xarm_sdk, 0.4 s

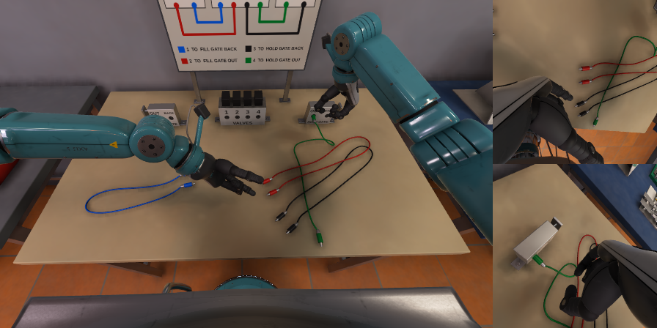R 584 -240 112, -1 42 -91, 0 -91 -42, 10, tips 17 29 106, 18 65 107, 6 44 74. L 346 -22 128, -35 -92 -16, -22 -8 97, 72, tips 15 12 123, 16 -105 124, 6 -43 75. Base. Head -1 56. Camera 143 -1 520, 56 -1 -83, -2 -100 0
right.set_servo_cartesian([583.5, -239.5, 111.7, -155.0, 0.4, 0.1])
right.set_gripper_position(91)
right.move_thumb(17.3, 29.2, 106.0)
right.move_index(17.7, 65.4, 107.4)
right.move_middle(6.3, 43.6, 74.0)
left.set_servo_cartesian([345.7, -22.5, 127.6, 99.4, -10.2, -22.6])
left.set_gripper_position(635)
left.move_thumb(15.2, 12.2, 123.0)
left.move_index(15.6, -105.4, 123.8)
left.move_middle(6.2, -43.5, 74.6)
base.move(0.0, 0.0, 0.0)
head.move(-1.2, 56.1)

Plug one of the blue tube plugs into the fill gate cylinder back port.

right.set_gripper_position(93)
right.move_thumb(17.3, 28.5, 106.3)
right.move_index(17.7, 65.1, 107.4)
right.move_middle(6.3, 43.8, 73.5)
left.set_servo_cartesian([368.3, 48.6, 87.2, 142.6, -13.8, -57.9])
left.move_thumb(15.1, 12.0, 123.1)
left.move_index(15.9, -105.7, 124.2)
left.move_middle(6.2, -43.5, 74.5)
base.move(0.1, 0.0, 0.0)
head.move(-1.0, 55.9)
